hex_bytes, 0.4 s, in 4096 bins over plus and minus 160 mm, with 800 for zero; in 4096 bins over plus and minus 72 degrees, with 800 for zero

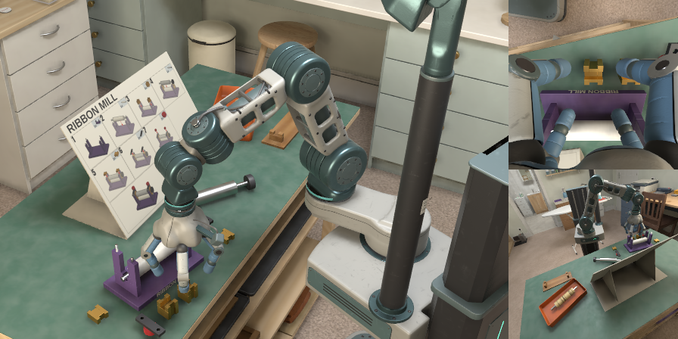R -125 1011 1041, 0 100 0, -100 0 -10, 81, tips 0 -50 158, 50 0 157, 0 50 157, -50 0 157. Base. Camera 1090, 1 59 81, 100 -2 0

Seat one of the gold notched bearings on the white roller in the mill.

8457B88A58008008007F0800800800800800800800800800800800800800800800
